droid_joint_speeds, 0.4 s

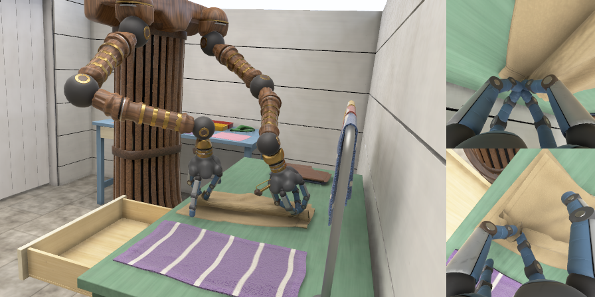R joints 65 62 -114 108 69 -72 30, 528 -217 867, -10 24 -97, 95 32 -1, 1, tips 0 -23 178, 115 0 177, 0 -2 178, -116 0 177. L joints -7 66 -101 44 51 -76 81, 816 -28 853, 31 37 -88, -89 -20 -40, 3, tips 0 14 175, 8 2 172, 0 -9 173, -11 0 174. Torso joints 492. Base. Camera 1386 -1158 1343, -63 75 -22, 75 65 7

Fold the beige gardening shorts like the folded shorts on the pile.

[0.01, 0.01, 0.01, 0.00, 0.02, -0.01, -0.02, 0.78, 0.000, -0.106, 0.036, 0.056, 0.000, -0.034, 0.000, 0.197, 0.071, -0.068, 0.000, -0.041, -0.06, 0.00, 0.03, -0.09, 0.02, 0.01, -0.04, 0.78, 0.000, 0.095, 0.033, 0.115, -0.001, 0.051, 0.001, -0.119, 0.051, -0.135, -0.002, 0.056, 0.000, 0.000, 0.000, 0.000]
